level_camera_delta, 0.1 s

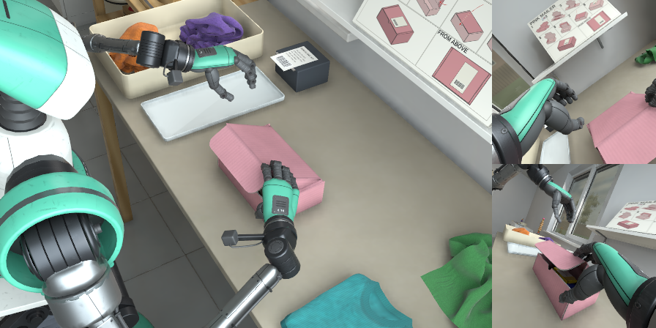R 43 980 909, -18 65 74, 18 -72 67, 90, tips 14 -4 125, 21 100 125, 4 101 125, -12 98 122, -28 98 106. L -7 845 1093, 47 88 6, -84 47 -29, 40, tips 15 -19 124, 21 -74 126, 4 -74 125, -13 -75 121, -27 -77 109. Base. Camera 1871, 1 70 71, 100 -1 0

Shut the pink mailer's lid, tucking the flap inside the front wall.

R519493500491505518506t501496500i498503500m500504500r500504500l500502499 L529498454501489506501t500500500i500500500m500500500r500500500l500500500 B500500500
